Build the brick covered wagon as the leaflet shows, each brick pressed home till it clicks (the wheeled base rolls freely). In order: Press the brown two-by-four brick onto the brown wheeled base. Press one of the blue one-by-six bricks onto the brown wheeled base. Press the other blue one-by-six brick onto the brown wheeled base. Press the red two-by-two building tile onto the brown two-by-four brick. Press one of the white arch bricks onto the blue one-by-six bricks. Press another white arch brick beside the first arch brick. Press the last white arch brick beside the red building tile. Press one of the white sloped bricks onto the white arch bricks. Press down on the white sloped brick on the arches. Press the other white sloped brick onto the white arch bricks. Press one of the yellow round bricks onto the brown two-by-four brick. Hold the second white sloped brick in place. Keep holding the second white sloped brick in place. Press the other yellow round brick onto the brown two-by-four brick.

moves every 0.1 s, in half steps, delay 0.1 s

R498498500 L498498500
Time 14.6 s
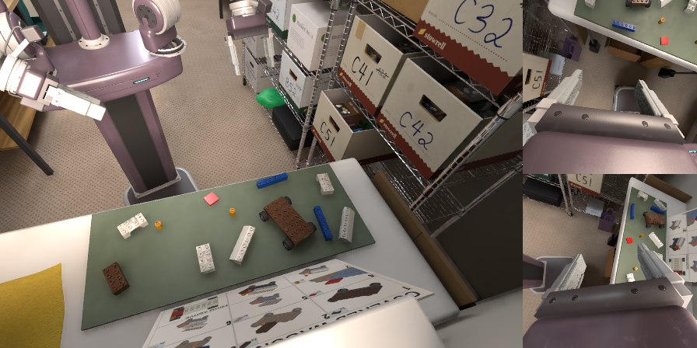C552 R416601370572567519555462426094e356506397 L500602420520591463410502456094e440503459

R498494500 L500492500
R500480502e500482500 L500480502e500482500
R500464502e500464500 L498464502e500464500
R498452500e500456502 L498452500e498454500
R498448500e497456506 L498448500e496456502
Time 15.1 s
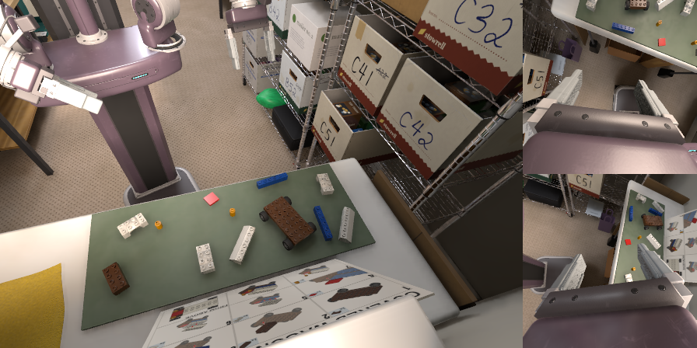C552 R416594370572567519555462426094e356500398 L501595420520591463410502456094e439497459

R498452500e498456504 L498450500e496458502
R498456502e500458500 L498456502e498458500
R498462500e502460496 L500464502e504458498
R500474500e505466488 L500476500e510464497
hold
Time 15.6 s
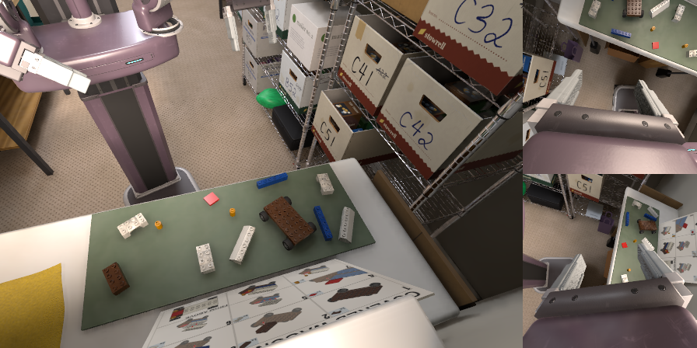C552 R416583370572567519555462426094e356489397 L501585420520591463410502456094e440486459

hold
hold
hold
L498496502
B501501499
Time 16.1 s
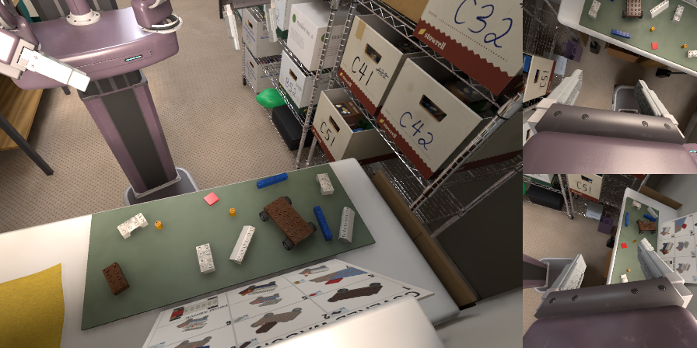C552 R416583370572567519555462426094e356489397 L500584420520591463410502456094e440486459

B504507497
B509516493
B514525488
B519534483
B524542480
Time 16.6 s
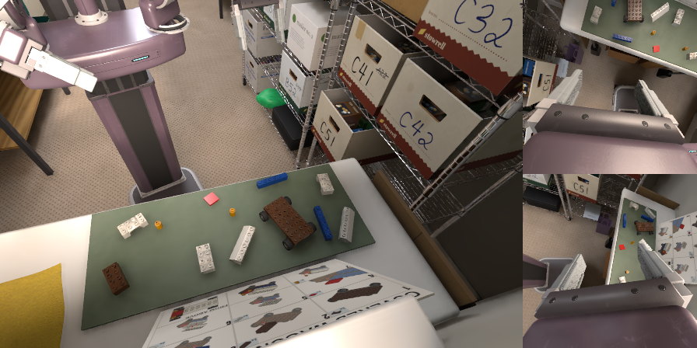C552 R421583370573566517553462424094e362489398 L508584417520591463409502458094e447486458

B528548477
B531552475
B533556473
B534558472
B535558471
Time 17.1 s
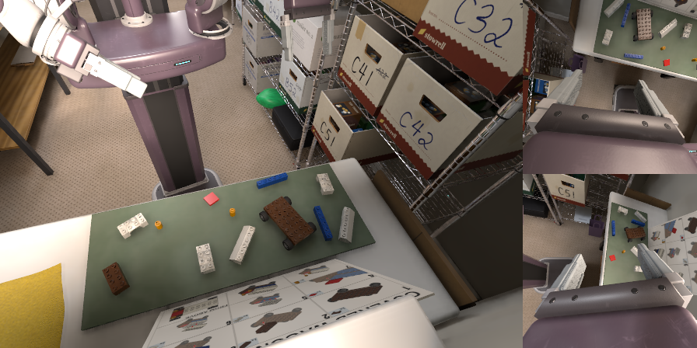C552 R447583367574567511546462420094e388489400 L537584406516591461406502467094e478486453

B534557472
B532554473
B529550475
B526545478
B522539482
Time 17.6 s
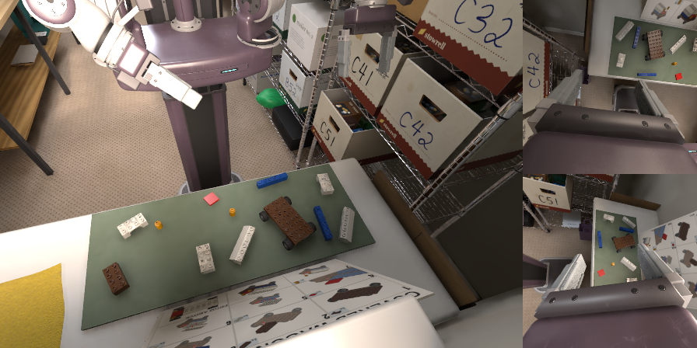C552 R473583361574567503538462416094e417489400 L566585391511591460403502476094e512486443

B518531485
B513522489
B507512494
hold
hold
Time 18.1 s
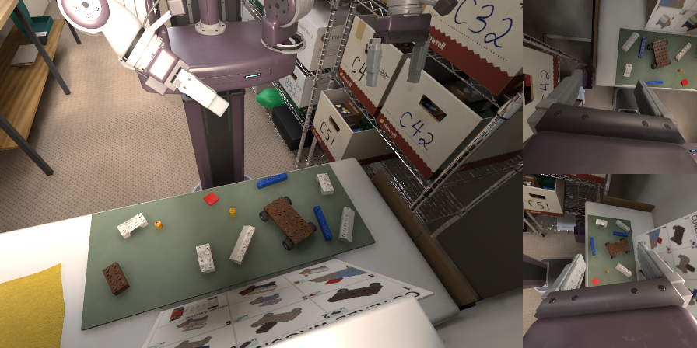C552 R483583357574567500534462414094e432489399 L578585383510591460402502480094e529486437

hold
hold
hold
hold
hold
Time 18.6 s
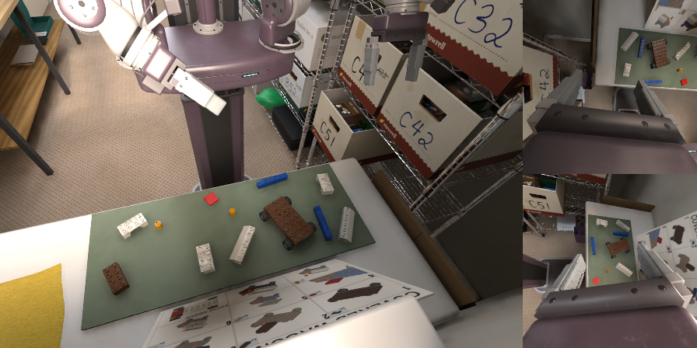C552 R483583358574567500534462414094e432489398 L577584384510591459402502480094e529486437

hold
hold
R483512486506510501460
R467530469512522501460
R450546451518532500467
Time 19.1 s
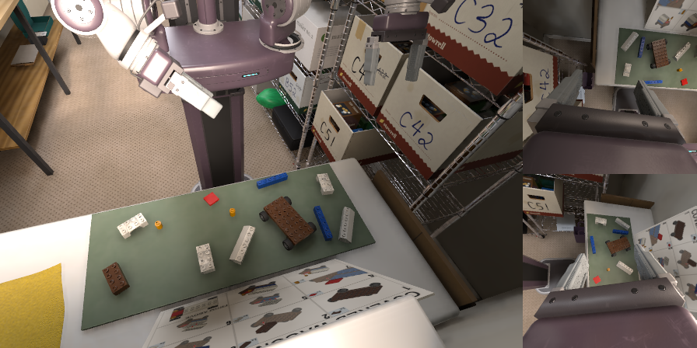C552 R479586355574567497528466410055e432490395 L577584384510591459402502480094e529486437

R437556438522542500500
R428564431522548500500
R422568429522552500500
R420570427522556500500
R420568427520558500500
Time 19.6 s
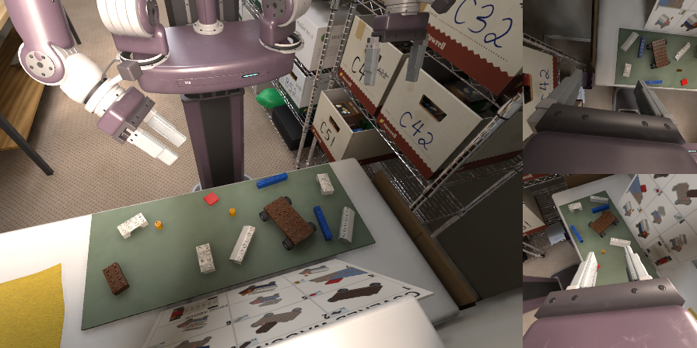C552 R463602338571568483491484402050e426497379 L577584384510591459402502480094e529486437

R420568427516558501500
R420568427514556503500
R418568427512552503500
R418568429510548503500
R418568429508542503500
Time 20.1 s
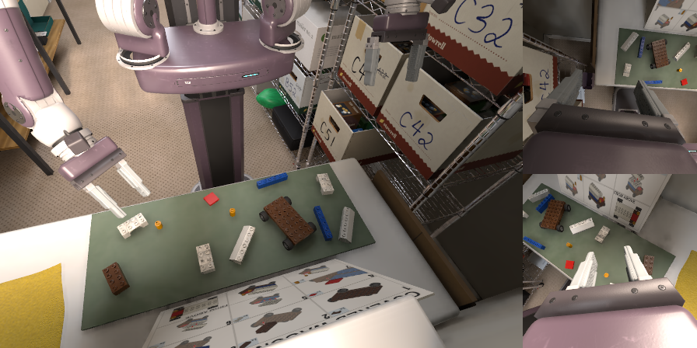C552 R442621319556573461445498417050e415511364 L577584384510591459402502480094e529486437

R420566431504538502500
R427564437502530504500
R438558448500522504500
R461550466500516502500
R483540486
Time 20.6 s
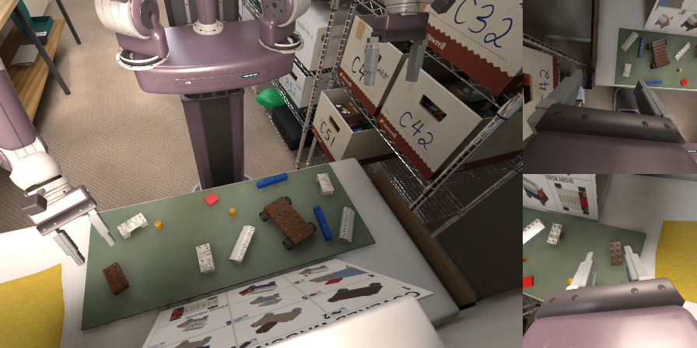C552 R423640302543576451424501435050e406530353 L577584383510591459402502480094e529486437

R496524498500504502500
R500508500
hold
R500500502
hold
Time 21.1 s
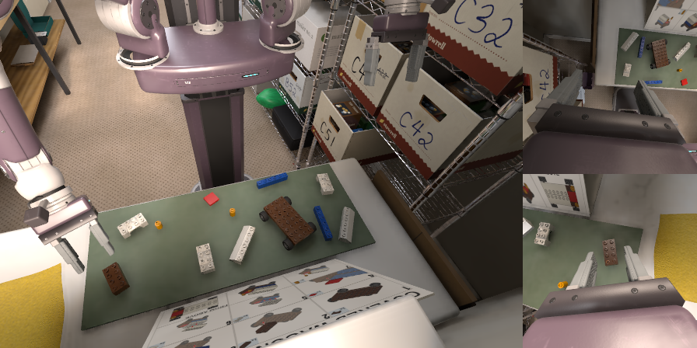C552 R423643301542576450423500436050e405533351 L577584384510591459402502480094e529486437

hold
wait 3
R502496504
hold
R502496504
hold
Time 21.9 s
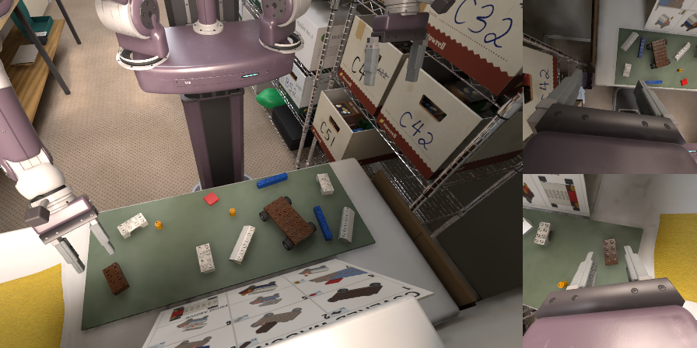C552 R423643301542576450423500436050e406533352 L577584384510591459402502480094e529486437

hold
R509508493
R518518483
R526528478502500498500
R526534476
R517540485
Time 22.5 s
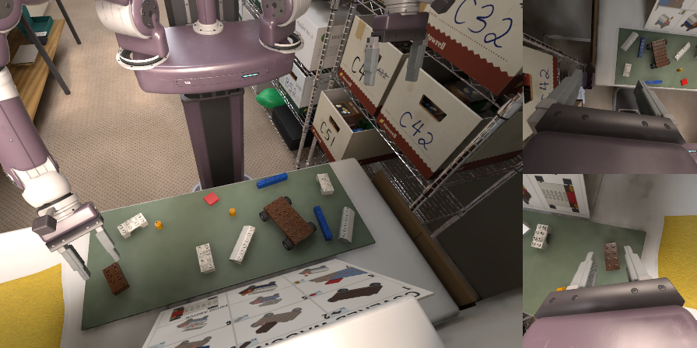C552 R427648298542576451423502436050e409539347 L577584384510591459402502480094e529486437

R507544495
R500536500
R500524502
R500512504
R500504502
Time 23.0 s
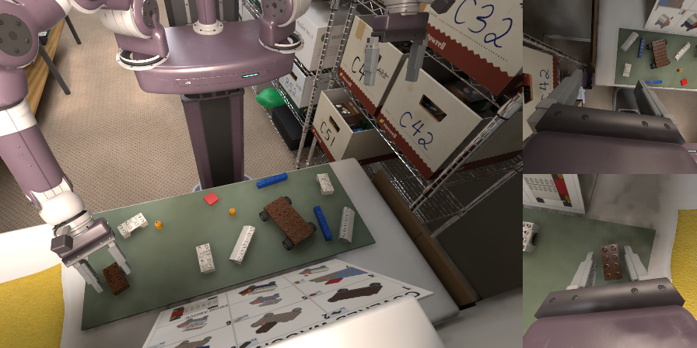C552 R429658296542576451423502436050e409547345 L577584384510591459402502480094e529486437

hold
R500498502
R500498502500500500460
R500498502500500500460
R500498502500500500460
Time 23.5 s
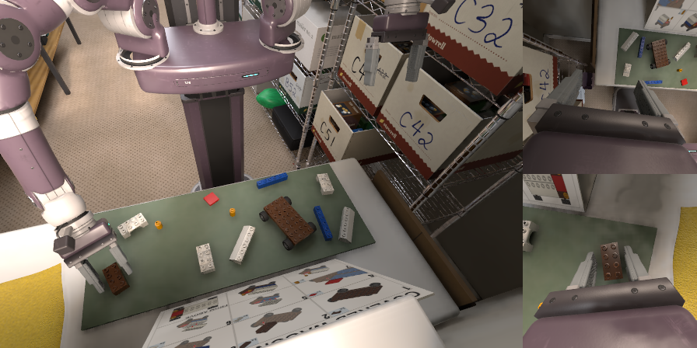C552 R429658296542576451423502436036e409547345 L577584384510591459402502480094e529486437

R500498502500500500490
R500498502500500500490
R500498502500500500490
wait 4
R506474505500498500500
R517452512500492500500
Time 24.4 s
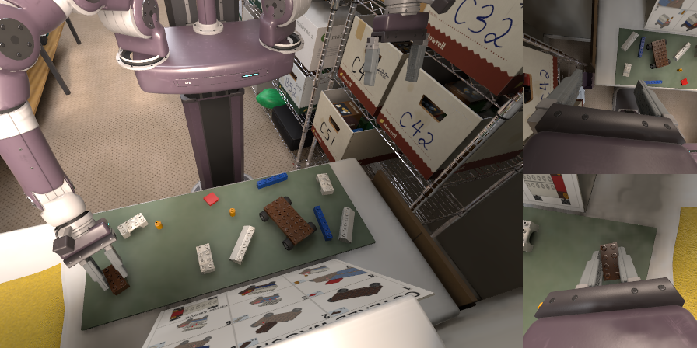C552 R429658296542576451423502436031e409547345 L577584384510591459402502480094e529486437

R554454527500484500500
R588466544500474500500
R612476554500464500500
R619484561500454500500
R617486563500446498500
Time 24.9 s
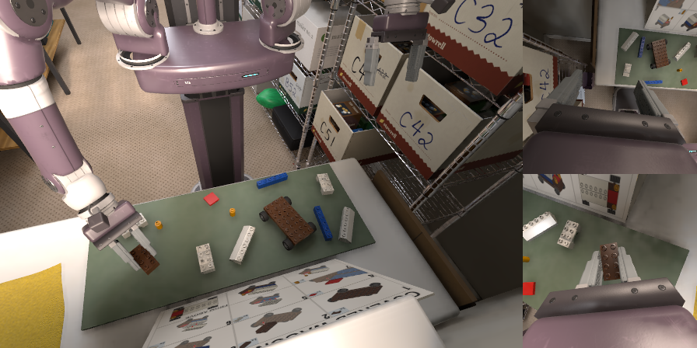C552 R451648307553577464443501418031e422536347 L577584384510591460402502480094e529486437

R611486562500440498500
R605486559500436498500
R597488559500436498500
R593488558500436500500
R595488559500436500500
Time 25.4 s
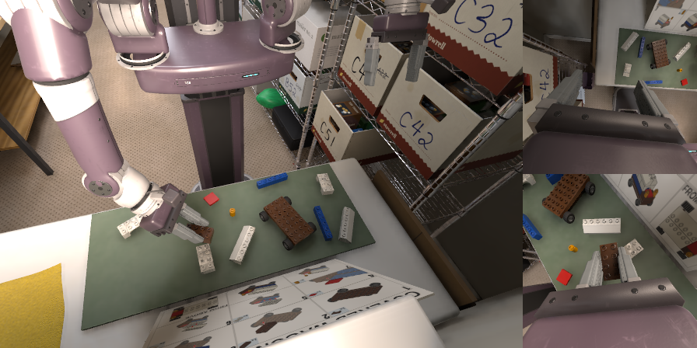C552 R479645323564576498496501400031e437534346 L577584384510591459402502480094e529486437

R597486559500436498500
R601484561502438498500
R607484562502444500500
R609486562500452500500
R601488557500462498500
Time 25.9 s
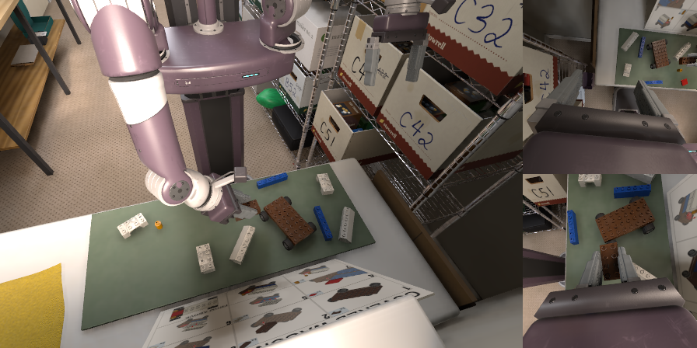C552 R503642337558576529544501410031e454535348 L577584384510591460402502480094e529486437

R588492550500470498500
R557510533500482498500
R527526516500490498500
R506524505
R498510500
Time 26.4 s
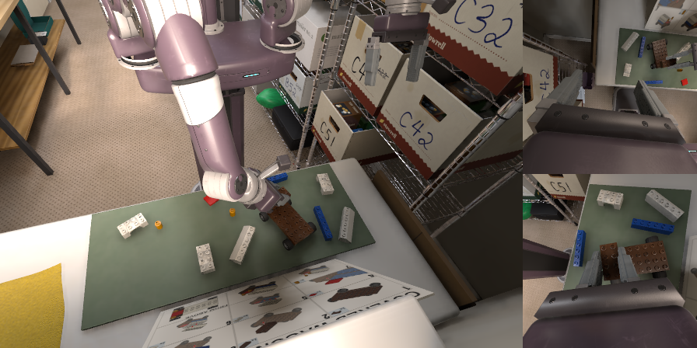C552 R520645346551576541561502421031e469540353 L578584384510591459402502480094e529486437

R498502502
hold
R498500502
hold
hold
hold
